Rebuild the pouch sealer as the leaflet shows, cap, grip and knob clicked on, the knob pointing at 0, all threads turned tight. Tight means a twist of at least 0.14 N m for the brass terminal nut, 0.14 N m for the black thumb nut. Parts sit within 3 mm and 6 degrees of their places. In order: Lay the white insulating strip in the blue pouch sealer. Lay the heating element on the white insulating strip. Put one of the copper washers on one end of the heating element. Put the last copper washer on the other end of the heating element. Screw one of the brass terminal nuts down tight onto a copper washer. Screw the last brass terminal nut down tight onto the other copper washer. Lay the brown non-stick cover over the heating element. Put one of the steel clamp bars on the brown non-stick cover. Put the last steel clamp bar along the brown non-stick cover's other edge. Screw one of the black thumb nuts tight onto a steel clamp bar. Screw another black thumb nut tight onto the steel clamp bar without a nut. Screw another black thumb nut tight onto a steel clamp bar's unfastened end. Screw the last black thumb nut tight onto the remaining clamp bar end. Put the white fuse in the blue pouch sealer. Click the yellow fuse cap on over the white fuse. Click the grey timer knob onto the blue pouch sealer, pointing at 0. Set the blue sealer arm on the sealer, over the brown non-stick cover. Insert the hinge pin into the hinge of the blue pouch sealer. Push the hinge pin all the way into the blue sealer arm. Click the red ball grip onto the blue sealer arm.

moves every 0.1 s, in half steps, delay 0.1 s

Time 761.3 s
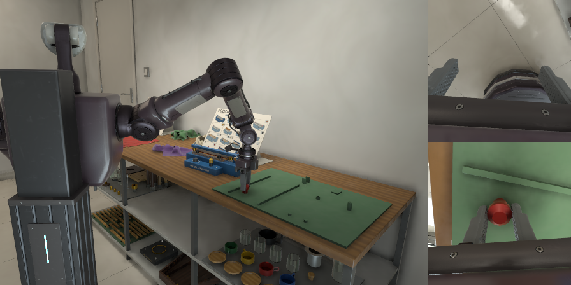C513 R532611521500600500550500586031e506501463 L332649594500600500600500506110e334604507

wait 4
R499480498
R496460501
R488448514500494500500
R480448530500486500500
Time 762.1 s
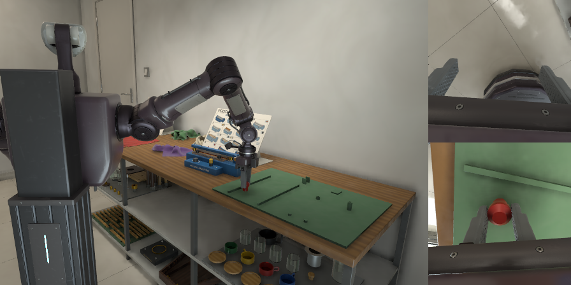C513 R532606521500600500550500587031e504498461 L332649594500600500600500506110e334604507

R468460551500476500500
R459472567500468500500
R455480575500464500500
R454480576500464500500
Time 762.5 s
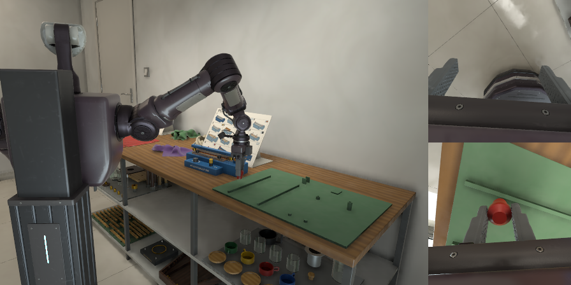C513 R524598534500600500531500595031e505498469 L332649594500600500600500506110e334604507

R454480576500464500500
R453480574500464500500
R453478574500466500500e505504568
R454478576500466500500e496496572
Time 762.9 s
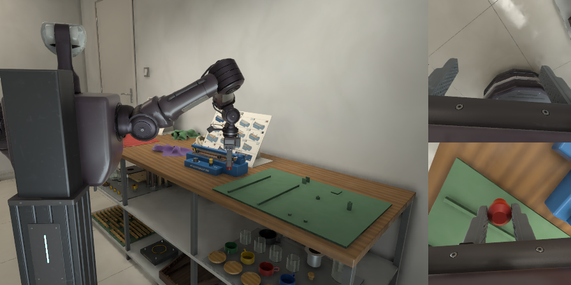C513 R513593553500600499501501600031e508500482 L332649594500600500600500506110e334604507

R454478576503464500500e487490574
R454478576503464500500e475482575
R454478576502464499500
R454478576501464502500
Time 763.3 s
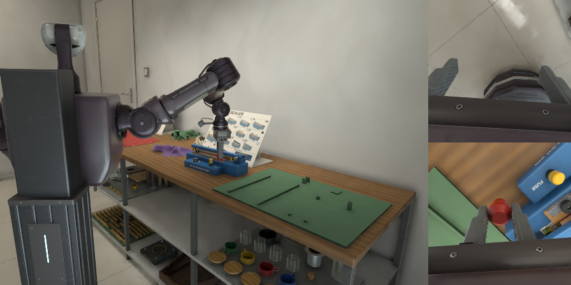C513 R504590567501600499478501597031e502496498 L332649594500600500600500506110e334604507

R454478576501466502500
R454478576501466502500
R453478574502464499500e451490573
R453478574502464499500e460508571
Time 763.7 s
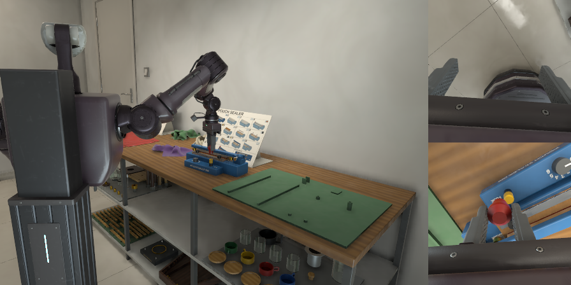C513 R494586585500600499452501588031e492492513 L332649594500600500600500506110e334604507

R458480568501468502500e467518566
R464484559501472502500e466520559
R473486544502478499500e467512546
R478490528500486500500
